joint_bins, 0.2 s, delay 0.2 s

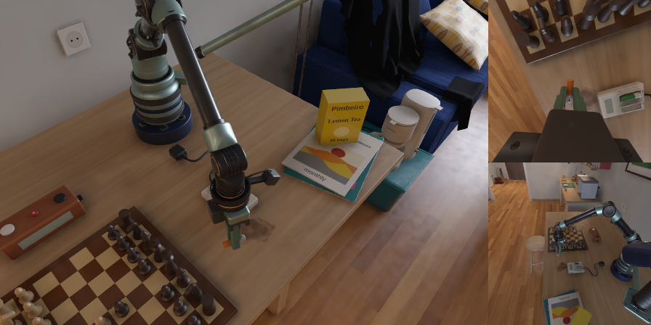R joints -26 44 81 55 95, 449 219 79, 1 0 -100, -93 -37 -1, 12. Camera 822 240 710, -68 0 -73, 2 100 -1

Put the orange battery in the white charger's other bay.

121 108 163 112 61 0
